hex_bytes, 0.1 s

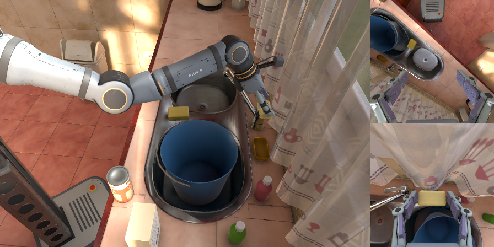R 256 553 587, 57 82 -2, -2 -1 -100, 69. L -126 285 946, -1 100 0, -60 0 80, 106. Camera 1708, 0 74 67, 100 0 0

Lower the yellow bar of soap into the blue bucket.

70085983C7F87647D8700800800800800800800000
